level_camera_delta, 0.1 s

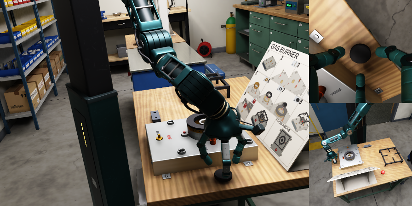R 134 474 696, 0 100 0, -90 0 -44, 63, tips 0 -40 152, 34 20 152, -35 20 152. Base. Camera 523, -4 37 93, 99 11 0

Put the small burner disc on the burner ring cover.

R499502501500500500501t500500500i500500500m500500500 B500500500
